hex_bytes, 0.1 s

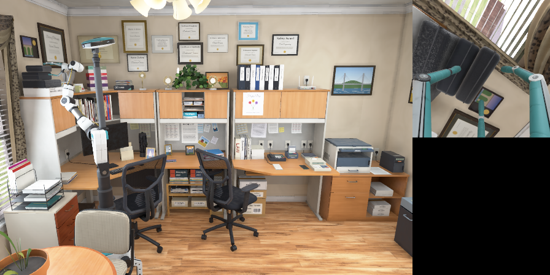R -1501 -46 2657, -100 0 4, 0 -100 0, 111, tips 0 -63 200, 53 31 200, -53 31 200. Base. Camera 1145, 0 24 97, 100 0 0

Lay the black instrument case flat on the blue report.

7FF7FE85B8008008005F1800800800800800800800800800800800800
